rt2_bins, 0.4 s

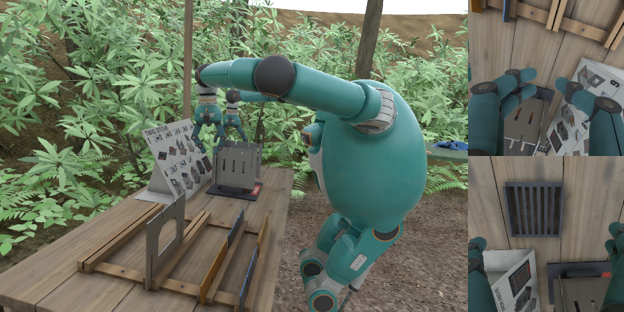R 491 -369 146, -1 -3 -100, -99 15 1, 126, tips 0 -84 141, 12 82 142, -12 82 141. L 516 154 229, -8 -1 -100, 100 6 -8, 23, tips 0 20 145, 12 -19 146, -12 -19 146. Base. Camera 374 1049 448, 6 -96 -25, -99 -8 6

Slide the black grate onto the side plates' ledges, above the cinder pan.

0 145 124 68 110 130 116 0 128 128 128 128 128 128 128 128 128 136 205 122 128 127 115 203 128 128 128 128 128 128 128 128 128 128 128 128
